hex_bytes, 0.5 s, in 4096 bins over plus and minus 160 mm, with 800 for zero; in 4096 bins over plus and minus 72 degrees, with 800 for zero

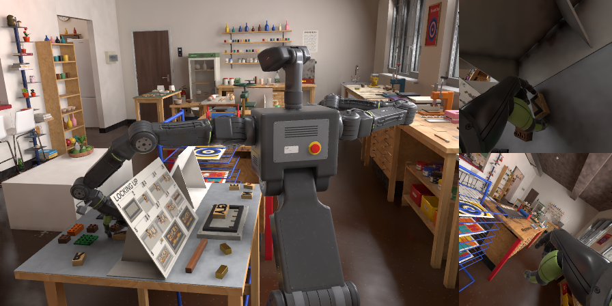R 373 337 1772, -15 86 48, -20 -51 84, 37, tips 15 11 124, 15 82 126, 6 44 74, -10 40 66, -22 40 59. L -422 637 1236, 1 98 18, -100 3 -9, 42, tips 15 -7 125, 15 -86 126, 6 -43 74, -10 -40 66, -21 -39 59. Base. Camera 657, -1 26 96, 100 2 0

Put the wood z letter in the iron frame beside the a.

8008008008008008009DC800800800800800800800800800800800800800800800800800800800800800D7E7FE77B8017FF89C7F5800800800800800800800800800800800800
